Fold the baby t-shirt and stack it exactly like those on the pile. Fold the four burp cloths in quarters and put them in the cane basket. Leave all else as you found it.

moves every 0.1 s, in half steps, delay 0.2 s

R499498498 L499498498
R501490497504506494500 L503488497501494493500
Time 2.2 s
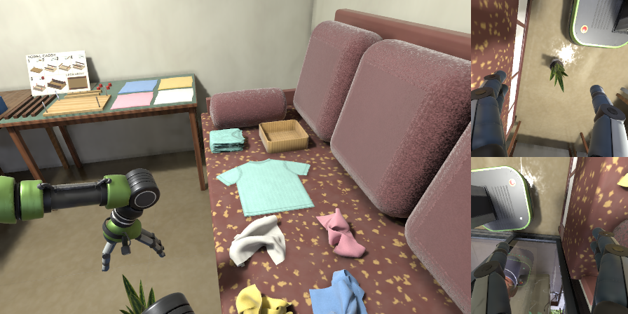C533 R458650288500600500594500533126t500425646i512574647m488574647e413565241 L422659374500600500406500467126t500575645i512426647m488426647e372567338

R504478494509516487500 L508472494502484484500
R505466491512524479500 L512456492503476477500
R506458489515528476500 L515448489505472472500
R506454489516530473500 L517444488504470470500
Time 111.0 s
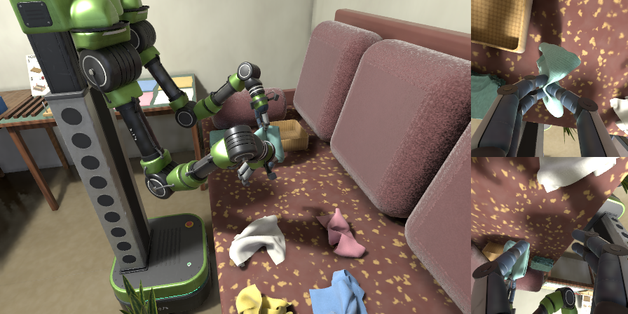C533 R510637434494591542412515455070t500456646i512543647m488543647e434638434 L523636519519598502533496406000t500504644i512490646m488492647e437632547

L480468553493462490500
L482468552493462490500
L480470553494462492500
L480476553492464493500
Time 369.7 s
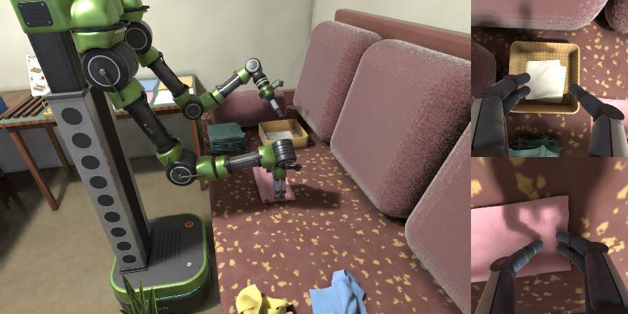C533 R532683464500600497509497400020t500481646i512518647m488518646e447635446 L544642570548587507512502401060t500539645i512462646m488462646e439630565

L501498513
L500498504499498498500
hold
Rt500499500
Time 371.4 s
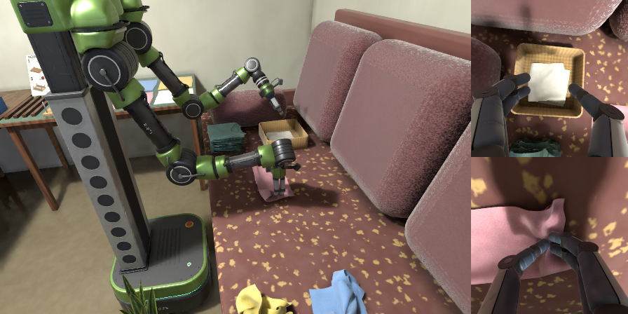C533 R531683466500600497509497400000t500493645i512506647m488506647e447635447 L545642573549587507515500401060t500539645i512462646m488462646e439631566

Rt500505500
Rt500511495i500491496m500490496
R498498501t500521488i500483491m500482491
R496486502t500528482i500477487m500476486
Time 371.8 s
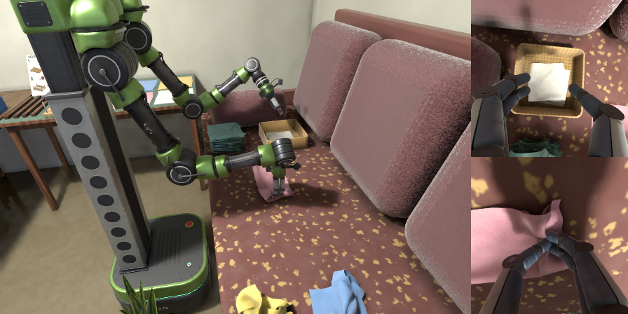C533 R531683466501600497509497400000t500494647i512504648m488505648e447635447 L545642573549587507515500401060t500539645i512462646m488462646e439630566

R497474503i500479488m500477487
R497464503t500523485
R497466503t500521486
hold
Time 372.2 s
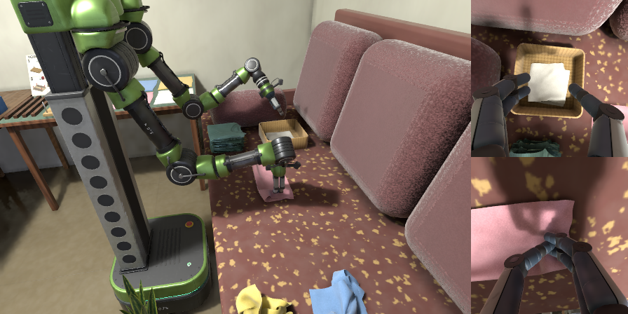C533 R531681467500600497509497400000t500500643i512500646m488501646e447635447 L545642573549587508515500401060t500539645i512462646m488462646e439631566

Rm500481489
hold
Rt500494502i500504501m500503501
hold
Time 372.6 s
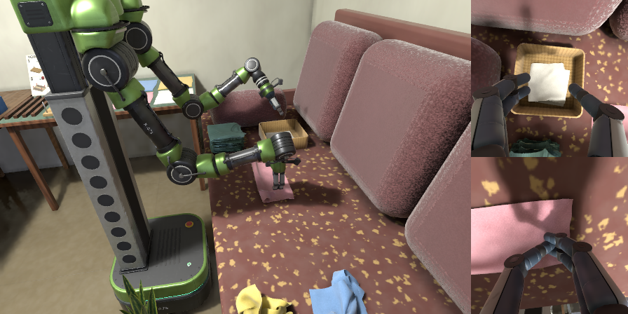C533 R531678467500600497509497400000t500500643i512500646m488501646e447635447 L545642573549587508515500401060t500539645i512462646m488462646e439631566

hold
Rt500498501i500502500
Rt500499500m500500499
Rt500498501m500501500
Rm500501500
Rt500498501i500501500
Rt500498500
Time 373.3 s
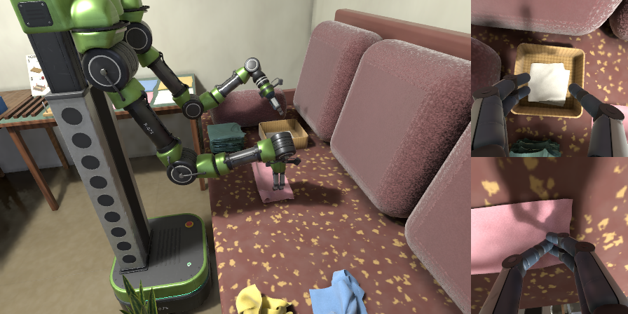C533 R531677467500600497509497400000t500497643i512503646m488503646e447635447 L545642573549587507515500401060t500539645i512462646m488462646e439631566

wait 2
Rt500499500m500500499
Ri500501500m500499499
hold
Rt500497501i500503500m500502500
Rt500487502i500512501m500511501
Rt500478502i500522502m500517501
R500498500502500499500t500475501i500524501m500523501
hold
R499500498503500501500t500492500
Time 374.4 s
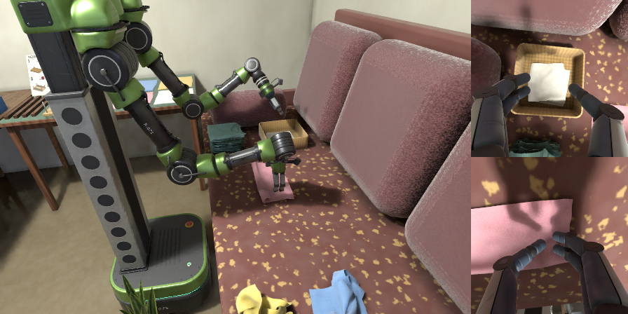C533 R531677467500600498509498400025t500477645i512521647m488519647e447635447 L545642573549587507515500401060t500539645i512462646m488462646e439631566

Rt500498500i500503500
R497500499503500501500
Ri500499499
Rt500501500
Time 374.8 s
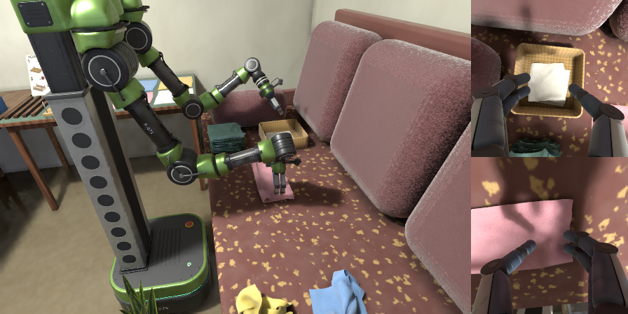C533 R531678467500600499509499400042t500470645i512529647m488529647e447635447 L545642573549587507515500401060t500539645i512462646m488462646e439631566

R499502498502500499500m500499499
R499508498
R499516498
R497520499
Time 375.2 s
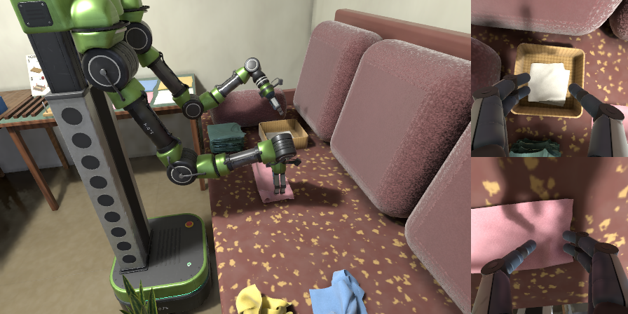C533 R531678467500600500509500400041t500470645i512528646m488528647e447635447 L545642573549587507515500401060t500539645i512462646m488462646e439631566

R497520499
R498516501
R498514501
R498512501
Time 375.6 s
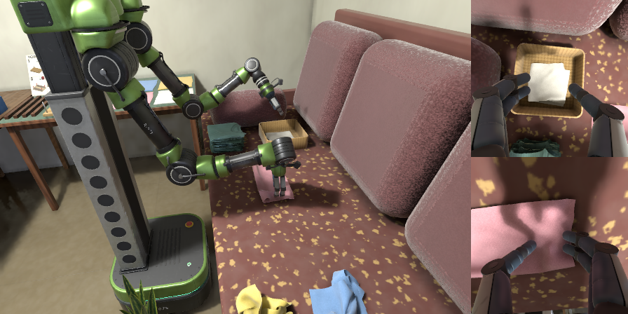C533 R531681467500600500509500400040t500471645i512528646m488528646e447635447 L545642573549587507515500401060t500539645i512462646m488462646e439631566

hold
hold
R499502498
hold
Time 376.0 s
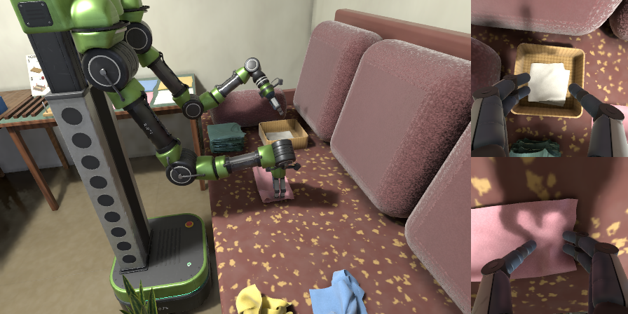C533 R531683467500600500509500400040t500471645i512528646m488528646e447635447 L545642573549587507515500401060t500539645i512462646m488462646e439631566

hold
Ri500500501
Rt500503501i500498501m500498501
Rt500505500i500496500m500496500
R498500501t500505500i500495500
Rt500506500i500495500m500495500
Rt500505500i500495500m500496500
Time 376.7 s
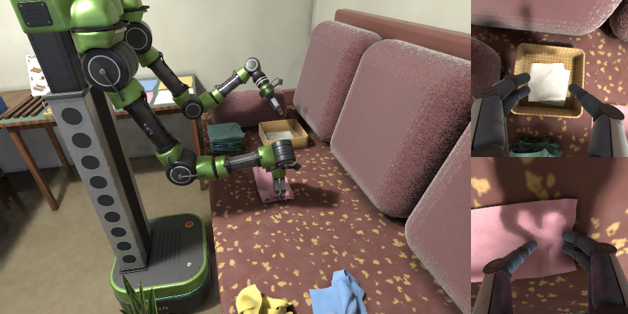C533 R531683467500600500509500400035t500474646i512526646m488525646e447635447 L545642573549587507515500401060t500539645i512462646m488462646e439631566

Rt500505500i500495500m500496500
Rt500506500i500495500m500496500
Rt500505500i500496500m500496500
Rt500506500i500496500m500496500
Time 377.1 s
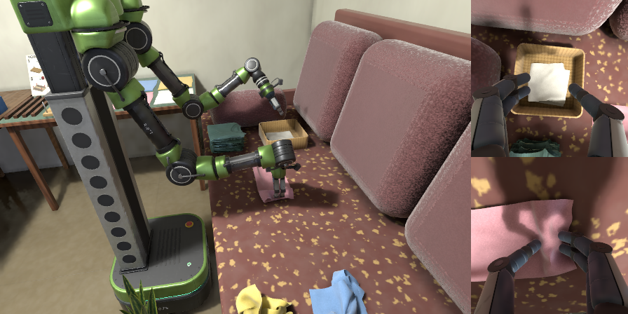C533 R531683467500600500509500400024t500480646i512520646m488521646e447635447 L545642573549587507515500401060t500539645i512462646m488462646e439631566

Rt500506500i500496500m500496500
Rt500506500i500496500m500496500
Rt500506499i500496500m500496500
Rt500506499i500496500m500496500
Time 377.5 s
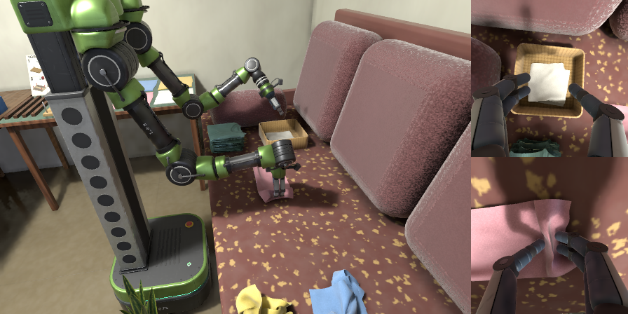C533 R531683467500600500509500400013t500486646i512516646m488517646e447635447 L545642573549587507515500401060t500539645i512462646m488462646e439631566

Rt500505500i500495500m500496500
Rt500504500i500495500m500496500
Rt500505500i500495500m500495500
Rt500506500i500494500m500495500
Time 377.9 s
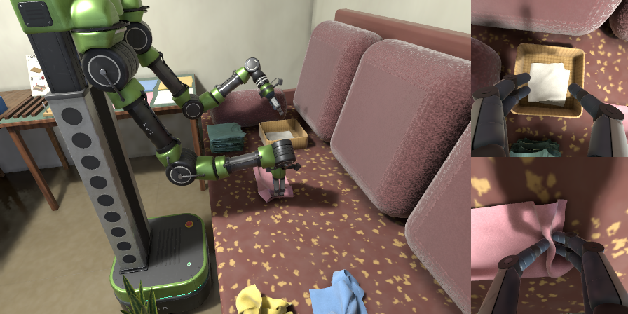C533 R531683467500600500509500400004t500492646i512512647m488513647e447635447 L545642573549587507515500401060t500539645i512462646m488462646e439631566

Rt500506500m500495500
Rt500502499i500498499m500494500
Rt500501498m500493499
Rm500492499
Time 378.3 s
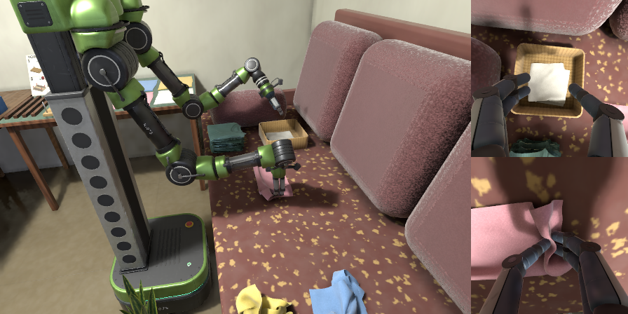C533 R531683467500600500509500400000t500493647i512511648m488510647e447635447 L545642573549587507515500401060t500539645i512462646m488462646e439631566

Rm500495499
Rt500513495i500491497m500492496
Rt500522488i500484493m500485492
Rt500529482i500479489m500479488
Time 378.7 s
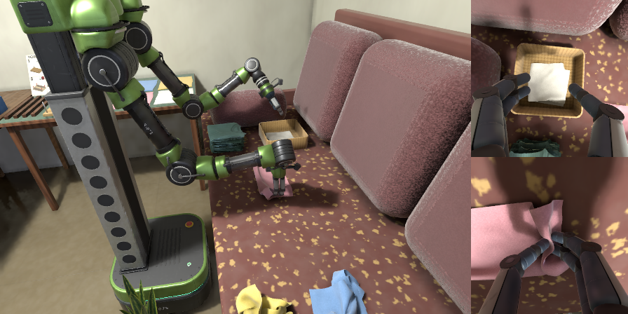C533 R531683467500600500509500400000t500491647i512511647m488506648e447635447 L545642573549587507515500401060t500539645i512462646m488462646e439631566

hold
Ri500480490
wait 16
R498490501
R498480501
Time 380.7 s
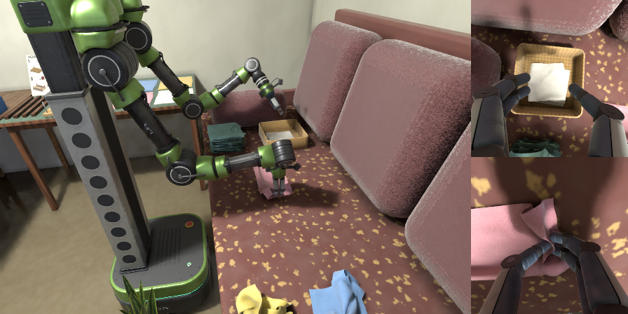C533 R531683467500600500509500400000t500494645i512509646m488506647e447635447 L545642573549587507515500401060t500539645i512462646m488462646e439631566

R497468503
R498464505t500526484
R497472503
hold
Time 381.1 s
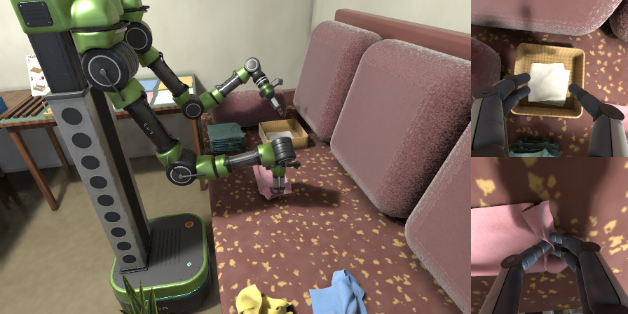C533 R531679467500600500509500400000t500494645i512508646m488506647e447635447 L545642573549587508515500401060t500539645i512462646m488462646e439631566

R500492500
hold
hold
hold
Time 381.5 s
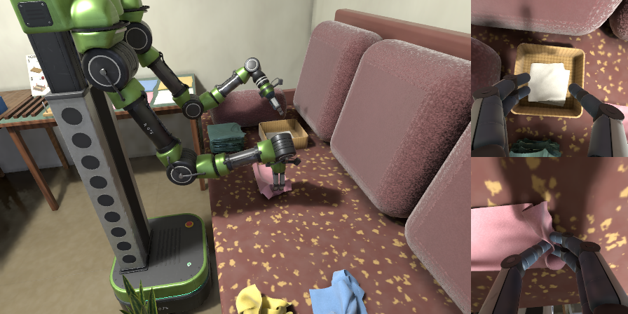C533 R531677468500600500509500400000t500494645i512508646m488506647e447635447 L545642573549587508515500401060t500539645i512462646m488462646e439631566

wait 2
R497484512494502496500
R495468527485502491500
R494456536479504488500
R494454540476504487500
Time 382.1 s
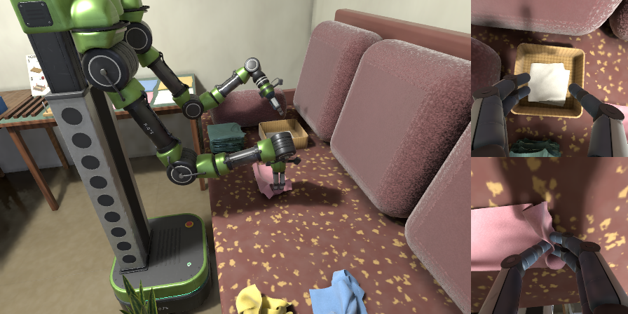C533 R531676469502600497508497400000t500494645i512508646m488506647e447635448 L545642573549587508515500401060t500539645i512462646m488462646e439631566

R494460545477504488500
R494470549478502490500
R494476551477502493500
R493480553477502493500
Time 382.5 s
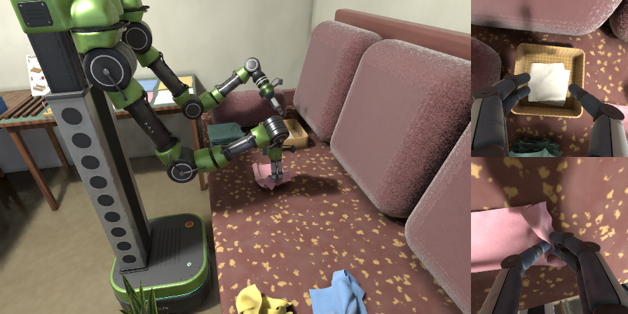C533 R530669476508598484506484402000t500494645i512508646m488506647e445635452 L545642573549587508515500401060t500539645i512462646m488462646e439631566

R493482553477502493500
R493484553475502494500
R493492553475502494500
R493502553474502496500
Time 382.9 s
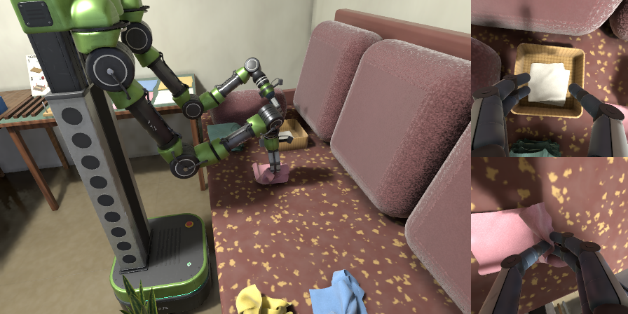C533 R530666484511595471504470405000t500494645i512508646m488506647e446634457 L545642573549587508515500401060t500539645i512462646m488462646e439631566

R493512552474502496500
R494516551474502496500
R494516551474500496500
R494518551475500498500
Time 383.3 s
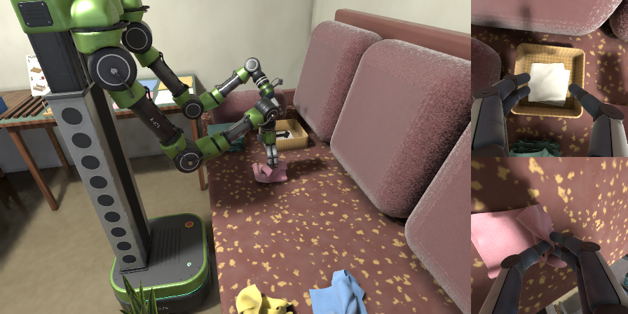C533 R529667492513589457502457410000t500494645i512508646m488506647e448633463 L545642573549587508515500401060t500539645i512462646m488462646e439631566

R494522545476500500500
R495524537476500500500
R496528530477500502500
R497528528477500502500
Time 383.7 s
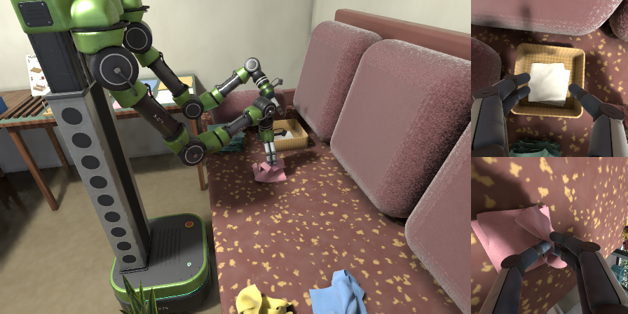C533 R529671500513582445502444417000t500494645i512508646m488506647e450630470 L545642573549587507515500401060t500539645i512462646m488462646e439631566

R497530528477502502500
R496528526479500503500
R496520520486500502500
R496510511492500501500
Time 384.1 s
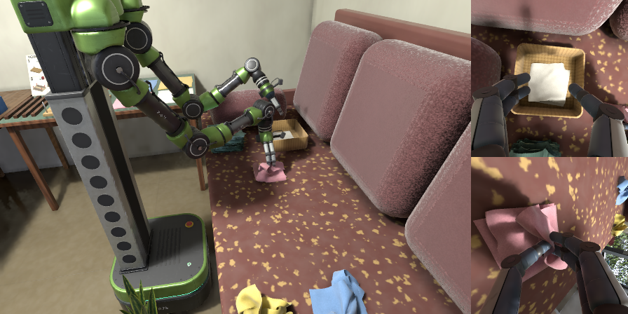C533 R529675503511575435502435424000t500494645i512508646m488506647e452627475 L545642573549587507515500401060t500539645i512462646m488462646e439631566

hold
hold
hold
hold
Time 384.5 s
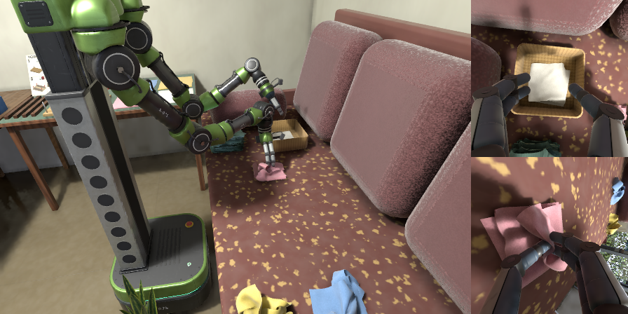C533 R528677505511572431502431428000t500494645i512508646m488506647e454625478 L545642573549587507515500401060t500539645i512462646m488462646e439631566

hold
hold
R498500496
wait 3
R499496498m500480489
R498494501t500516490i500489494m500489493
R497492503t500496498i500504499m500505499
R498492505t500481500i500515500m500517500
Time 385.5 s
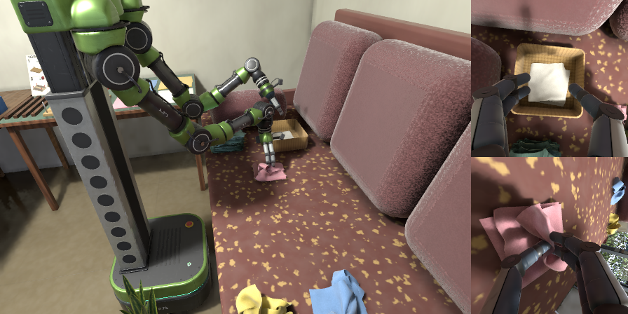C533 R528677505511572431502431428000t500495645i512509646m488507646e454625478 L545642573549587507515500401060t500539645i512462646m488462646e439631566

R498492505t500478501i500517501m500519501
R498490505t500483501
R496484511504500500500t500494500i500506500m500506500
R495478518512500501500t500499500i500501500
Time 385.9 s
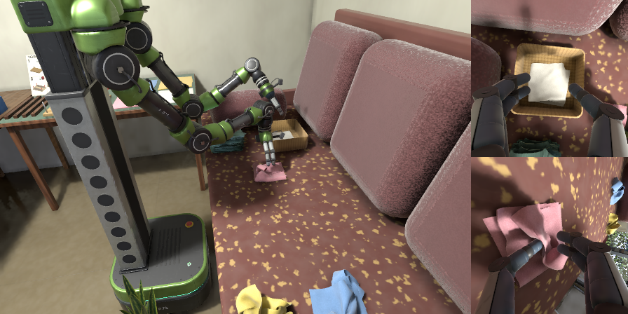C533 R528676506511572431502431428032t500475645i512524646m488524647e454625479 L545642573549587507515500401060t500539645i512462646m488462646e439631566

R495474522516500502500
R495470522519500503500
R496468515522498501500
R497464508529498500500
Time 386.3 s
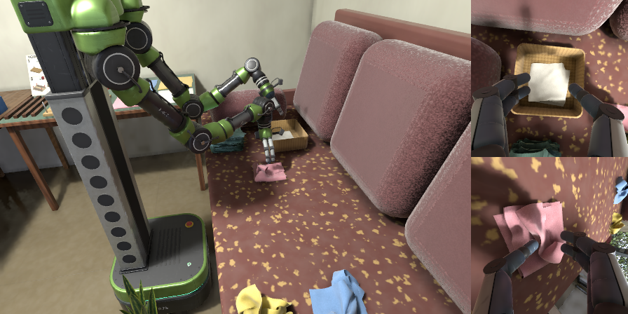C533 R528672510510577437503436423034t500474645i512525646m488525646e454625479 L545642573549587507515500401060t500539645i512462646m488462646e439631566

R496462502532498499500
R496462500534498498500
R496462502534498498500
R498462496534498498500
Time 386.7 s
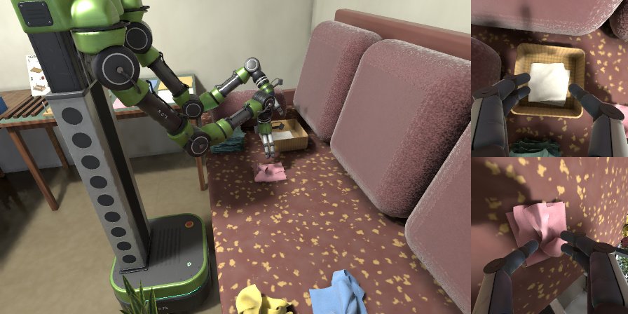C533 R527667511511586451504450414034t500474645i512525646m488525646e452627475 L545642573549587507515500401060t500539645i512462646m488462646e439631566

R503456481532500494500
R503452463533502490500
R506448449533504485500
R504448441534504482500
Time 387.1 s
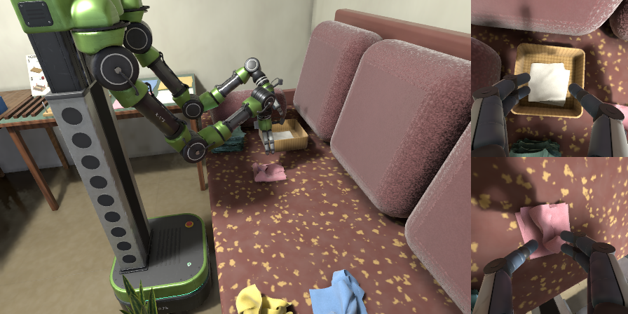C533 R528660510514594468503467406034t500474645i512525646m488525646e450630469 L545642573549587507515500401060t500539645i512462646m488462646e439631566

R505448438533504481500
R504450441531504482500
R503464457523504487500
hold
